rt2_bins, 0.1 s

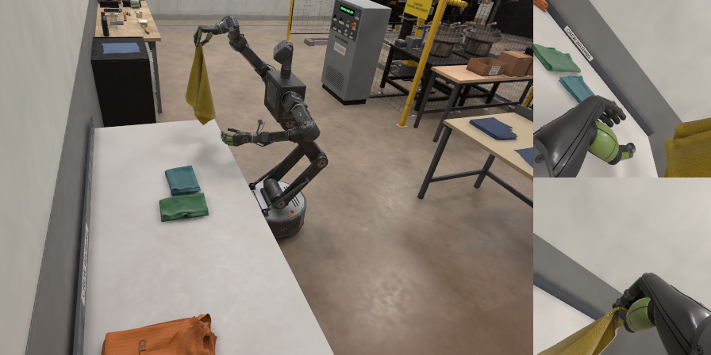R 558 7 1429, 57 3 -82, 82 2 57, 0, tips 15 37 124, 24 47 125, 2 47 126, -13 47 122, -27 49 110. L 449 256 1015, 64 -77 0, -77 -64 0, 45, tips 15 -17 124, 21 -77 125, 4 -77 126, -13 -78 121, -28 -79 110. Base. Camera 870 2022 2001, -30 -76 -58, -95 31 8

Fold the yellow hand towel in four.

0 128 128 128 128 128 128 255 128 128 128 128 128 128 128 128 128 128 128 128 128 128 128 128 128 128 128 128 128 134 128 128 128 128 128 128 128 128 128 128 128 128 128 128 128 128 128 128
